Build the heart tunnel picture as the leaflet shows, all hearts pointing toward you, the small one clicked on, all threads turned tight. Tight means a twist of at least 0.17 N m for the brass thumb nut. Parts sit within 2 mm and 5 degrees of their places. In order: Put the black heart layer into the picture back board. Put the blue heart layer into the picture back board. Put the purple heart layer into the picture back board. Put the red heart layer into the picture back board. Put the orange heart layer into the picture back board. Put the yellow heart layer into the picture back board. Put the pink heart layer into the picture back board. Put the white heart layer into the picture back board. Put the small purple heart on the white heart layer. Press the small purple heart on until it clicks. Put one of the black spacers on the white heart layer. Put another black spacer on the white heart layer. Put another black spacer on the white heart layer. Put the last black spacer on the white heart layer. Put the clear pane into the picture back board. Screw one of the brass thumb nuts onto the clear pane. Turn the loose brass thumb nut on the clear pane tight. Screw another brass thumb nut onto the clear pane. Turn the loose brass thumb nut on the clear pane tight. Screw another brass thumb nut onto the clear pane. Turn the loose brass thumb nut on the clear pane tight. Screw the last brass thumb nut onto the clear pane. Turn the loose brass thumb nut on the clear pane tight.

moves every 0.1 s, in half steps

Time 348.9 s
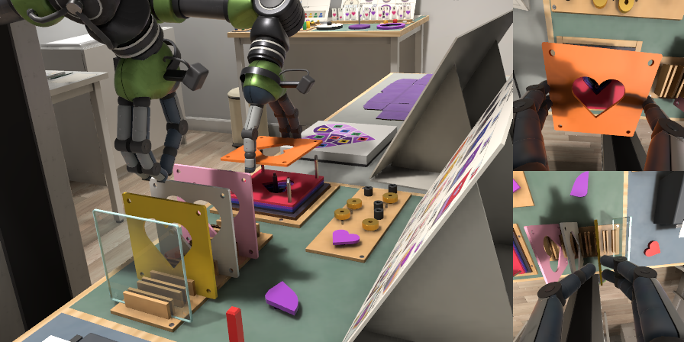C522 R464562413497600495451494413007t500487645i512511646m488511646e379508436 L500583481501600501449501414125t500571645i512429646m488429646e432508533

hold
hold
hold
hold
hold
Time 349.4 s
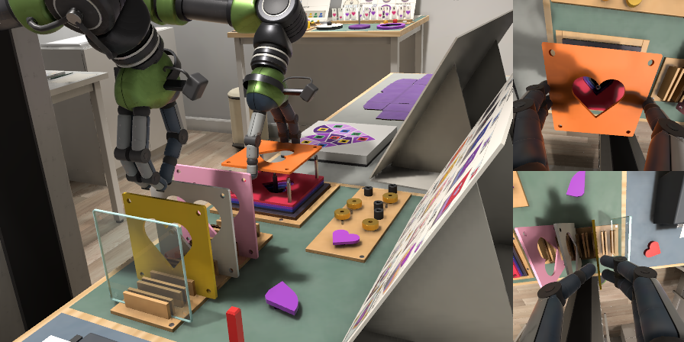C522 R464564413497600494451493413007t500487645i512511646m488511646e378508436 L500585481499600503451502413125t500571645i512429646m488429646e433508532

R498514500 L500512500
R498530500 L500524500
R498540500 L500532500
R498538502 L500532502
R498526502500502500500 L498522502
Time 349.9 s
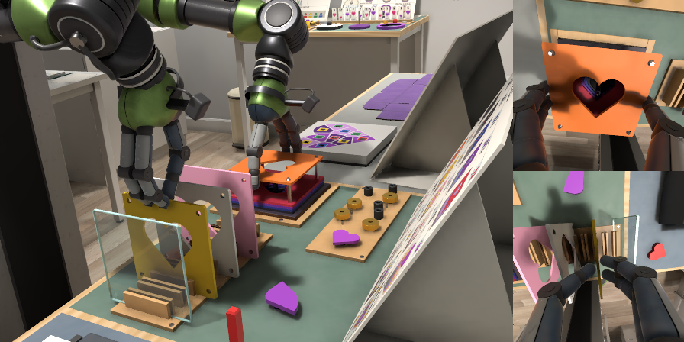C522 R464571413497600494451493413007t500487645i512511646m488511646e378508436 L500590481499600503451502413125t500571645i512429646m488429646e435508531

L498512502
hold
hold
hold
L498500502
L498492502
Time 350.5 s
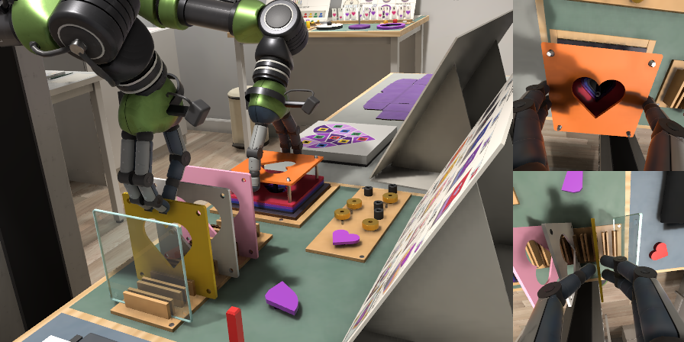C522 R464572413497600494450493414007t500487645i512511646m488511646e378508436 L500590481500600502451502413125t500571645i512429646m488429646e435508531

L498486500
L500482500
hold
hold
hold
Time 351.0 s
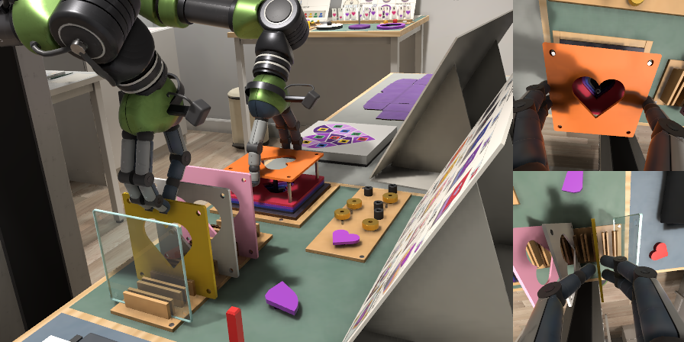C522 R464572413497600494450493414007t500487645i512511646m488511646e378508436 L500588481500600502451502413125t500571645i512429646m488429646e434508532

L498498500
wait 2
L498500502498500498500
L496502502
L496512502498500498500
L498520502
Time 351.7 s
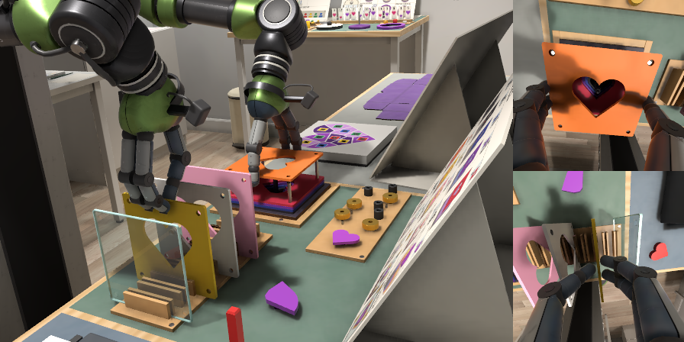C522 R464572413497600494450493414007t500487645i512511646m488511646e378508436 L500588481500600502451502413125t500571645i512429646m488429646e434508532

L498520502
Lt500466505i500531505m500531505
hold
hold
hold
Rt500504500i500496500m500495500 L498514500
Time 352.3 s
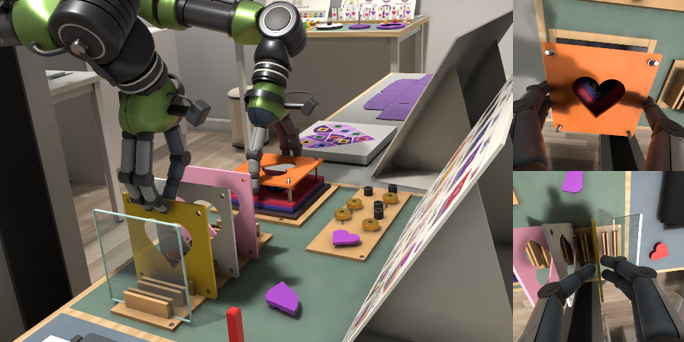C522 R464572413497600494450493414007t500487645i512511646m488511646e378508436 L500591481501600502451502413125t500571645i512429646m488429646e434508532

L500528500
Rt500504500i500496500m500495500 L500538500
Rt500499500i500498500m500500499 L500538500
Rt500510495i500493496m500492496 L498526500
Rt500520489i500485492m500484492
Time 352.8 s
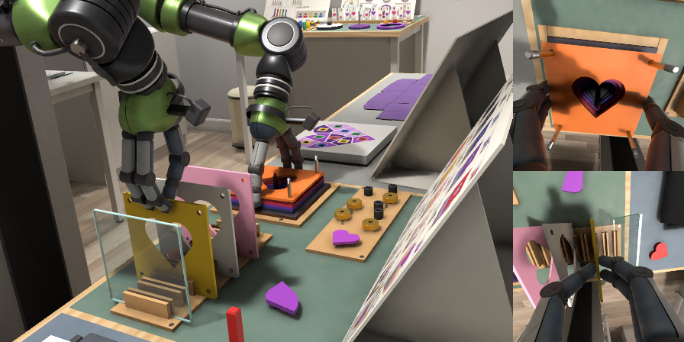C522 R464572413497600494450493414001t500490645i512507646m488508646e378508436 L500598481500600502451502413125t500571645i512429646m488429646e437508530

Rt500527483i500480489m500478489 L498504502
Rt500526484
Rt500525485
hold
R500490500 Lt500483504i500516504m500515504
R500476500 Lt500501500i500500501m500500501
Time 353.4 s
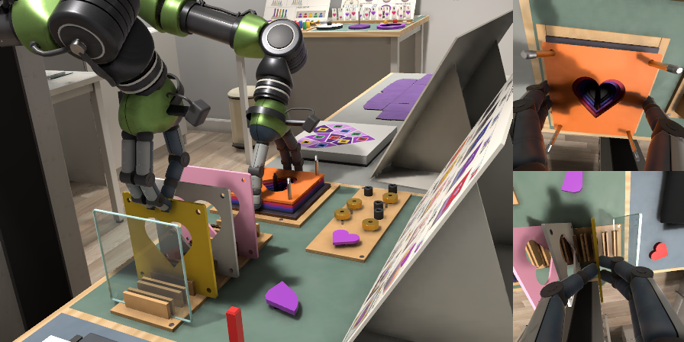C522 R464571413497600494450493414000t500492644i512507646m488507646e378508436 L500598481501600502451502413125t500571645i512429646m488429646e437508530

R498452500 L498500500502500502500t500501500i500498500m500499500
R498426500 L498500500t500502500i500498500m500498500
R498402502 Lt500502501i500497500m500497500
R498386502 Lt500507498i500494497m500493497
R498378502 L498484502498500498500t500508496i500494496m500493496
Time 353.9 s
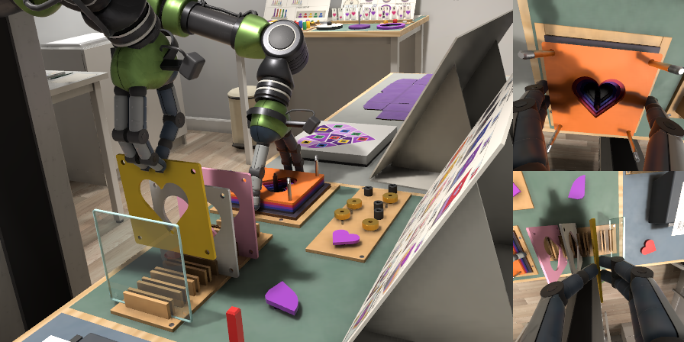C522 R464556413497600494450493414000t500492644i512507646m488507646e378508436 L500598481500600502451502413126t500577645i512423645m488423645e438508530

R500374504502498500500 L498460502i500496497m500496497
R511392517506490498500 L496434500493506492500t500502498m500498499
R527424542514478493500 L492416497485518483500i500499500
R544460565523468487500 L488414495476532472500
R555486582529460484500 L486422493468544466500
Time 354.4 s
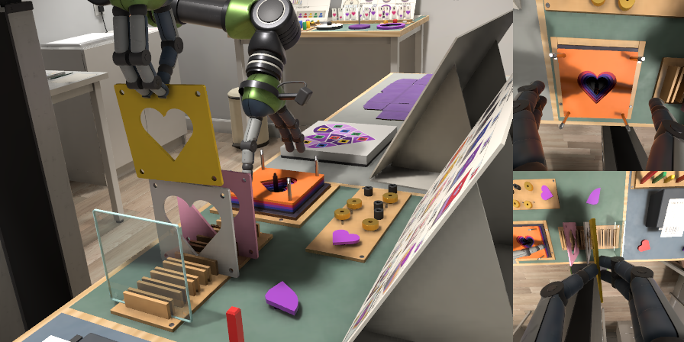C522 R468536419501600500459500409000t500492644i512507646m488507646e385508434 L499586480508600495444500417126t500582641i512419642m488419642e429508534

R560502588533458482500 L485434491465550460500
R562508588533456480500 L485442489463552458500
R564514588533456480500 L487446489461552457500
R564518588533456480500 L487446489461552457500
R562530588533456480500 L487446491461552457500
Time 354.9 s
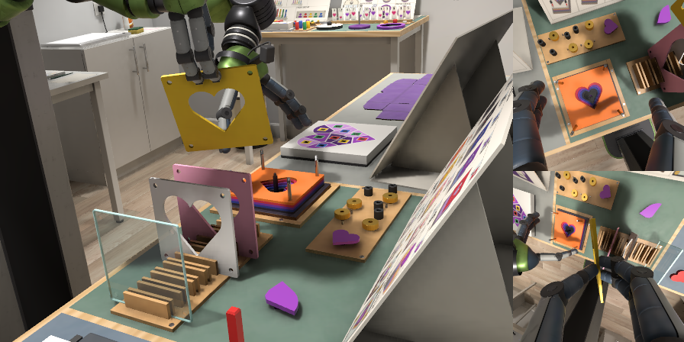C522 R482538438510596525491526404000t500492644i512507646m488507646e394507431 L497573478528588462418502443126t500582641i512419643m488419643e417505538

R563542586533458480500t500524486i500479489m500479489 L487446491461552455500
R559554584531460482500 L487446491461552455500
R553560578529464484500 L489446489461552455500
R538548567523472487500 L493462482466546464500
R521524553515482491500 L502486468476532474500
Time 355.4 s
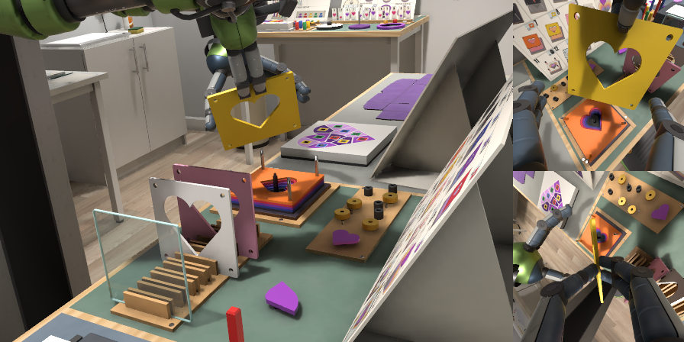C522 R494548455510587548521545413000t500492644i512507646m488507646e407504430 L495561474532563429405518474126t500582641i512419643m488419643e412504536

R506504536 L506504464485518485500
R499496520502496496500
hold
hold
hold
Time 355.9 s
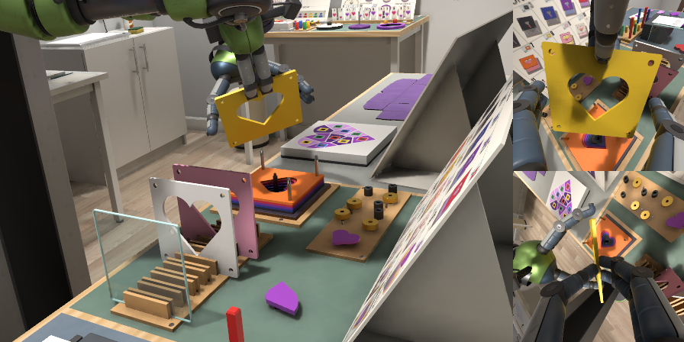C522 R495549460511586551526547416000t500492644i512507646m488507646e408504430 L496562470529556422405523480126t500582641i512419643m488419643e415505536

hold
hold
hold
L500498500500502498500t500494504i500509504m500509504
L502496500t500491504i500512504m500513504
Lt500490503i500511503m500512503
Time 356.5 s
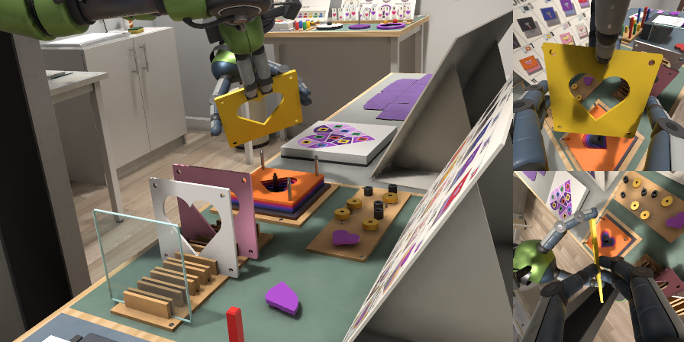C522 R495549460511586551526547416000t500492644i512507646m488507646e408504430 L497562470529556422405524481126t500576644i512428646m488428646e415505536

Lt500490501i500508501m500508501
Lt500492503i500505502m500505502
Lt500479507i500515505m500515505
Lt500466508i500526506m500526506
Lt500463506i500529505m500529505
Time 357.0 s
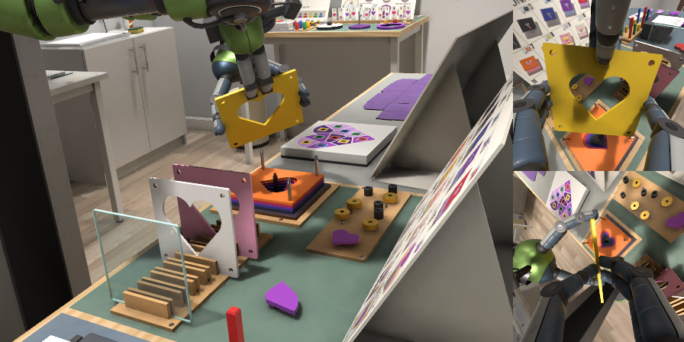C522 R495549460511586551526547416000t500492644i512507646m488507646e409504430 L497562470529556422405524481125t500572645i512429646m488429646e415505536

Lm500529505
hold
R496500502t500512494i500489495m500489495 Li500529505
Rt500501500i500499500m500499500
R496500502502502498500t500499500i500501500m500501500
Rt500499500i500501500m500501500
R496492496 L497504510502498500500
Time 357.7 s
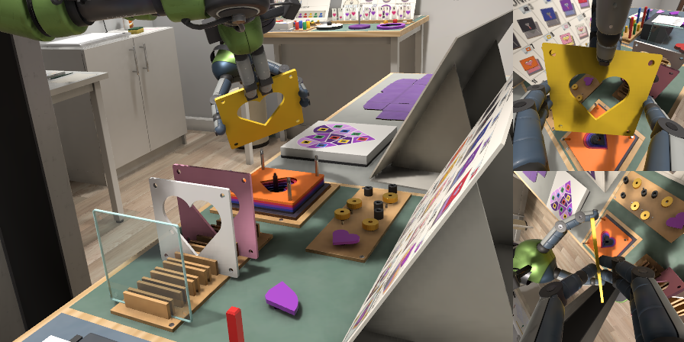C522 R495549460511585551526547416002t500490644i512509646m488509646e408504430 L497562470529556422405524481125t500572646i512429646m488429646e415505535

R495480488500500502500 L494514530504496502500
R489474477494506506500t500501499 L495522540509488511500
R482476467485516509500i500500499m500500499 L498528534519474521500
R473492460479528513500t500499501i500502500m500502500 L501530522530462532500
R467508458473536516500 L503528512536454538500
